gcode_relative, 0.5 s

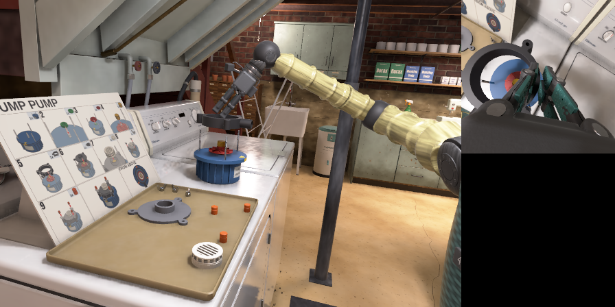R 670 -591 224, 58 6 -81, 9 -100 -1, 12. Camera 540 472 342, 8 -97 -24, -99 -10 7

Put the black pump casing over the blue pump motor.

G91 G1 X-4.2 Y-15.0 Z-17.4 A0.2 B0.0 C0.0 S0.0
